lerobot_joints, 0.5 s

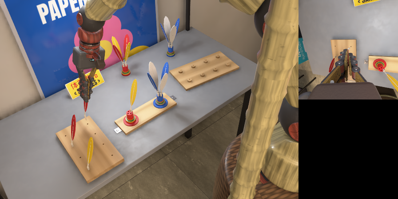R joints -33 26 30 77 23 44 1, 550 431 151, -7 28 -96, 26 -92 -29, 0. Torso joints 285. Base. Camera -275 441 873, 69 -20 -70, -34 -94 -7
{"j1.pos": -33.1, "j2.pos": 25.6, "j3.pos": 30.1, "j4.pos": 76.7, "j5.pos": 23.4, "j6.pos": 44.2, "j7.pos": 1.0, "grip.pos": 0, "t1.pos": 284.7, "forward.pos": 0.0, "left.pos": 0.0, "turn_left.pos": 0.0}

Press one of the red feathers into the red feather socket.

{"j1.pos": -32.9, "j2.pos": 14.7, "j3.pos": 32.9, "j4.pos": 89.8, "j5.pos": 22.8, "j6.pos": 32.0, "j7.pos": 26.0, "grip.pos": 0, "t1.pos": 284.7, "forward.pos": 0.0, "left.pos": 0.1, "turn_left.pos": 0.0}
